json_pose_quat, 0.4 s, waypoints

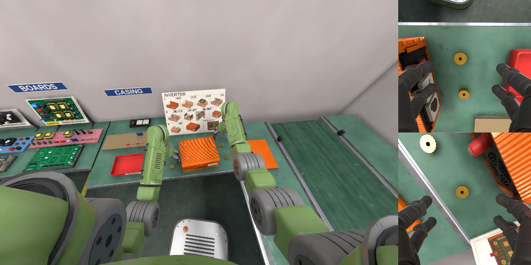R 636 -88 889, 0 0 -100, 24 97 0, 90, tips 18 -54 147, 18 52 147, -18 53 147, -18 -53 147. L 437 228 891, 0 0 -100, -21 98 0, 88, tips 18 52 147, 18 -52 147, -18 -52 147, -18 51 147. Base. Head 7 52. Camera 109 9 1602, 61 7 -79, 12 -99 0
{"right": {"position": [0.636, -0.088, 0.889], "rotation": [0.002, 0.123, 0.992, 0.000], "gripper": 0.090, "thumb": [0.018, -0.054, 0.147], "index": [0.018, 0.052, 0.147], "middle": [-0.018, 0.053, 0.147], "ring": [-0.018, -0.053, 0.147]}, "left": {"position": [0.437, 0.228, 0.891], "rotation": [0.002, -0.107, 0.994, -0.002], "gripper": 0.088, "thumb": [0.018, 0.052, 0.147], "index": [0.018, -0.052, 0.147], "middle": [-0.018, -0.052, 0.147], "ring": [-0.018, 0.051, 0.147]}, "base": [0.000, 0.000, 0.000], "head": [0.119, 0.902]}

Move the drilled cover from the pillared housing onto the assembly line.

{"right": {"position": [0.634, -0.087, 0.924], "rotation": [0.001, 0.263, 0.965, -0.001], "gripper": 0.092, "index": [0.018, 0.054, 0.147], "middle": [-0.018, 0.055, 0.147], "ring": [-0.018, -0.054, 0.147]}, "left": {"position": [0.438, 0.227, 0.924], "rotation": [0.000, 0.137, 0.991, -0.003], "gripper": 0.092, "thumb": [0.018, 0.054, 0.147], "index": [0.018, -0.055, 0.146], "middle": [-0.018, -0.054, 0.147], "ring": [-0.018, 0.054, 0.147]}, "base": [0.000, -0.001, -0.001]}
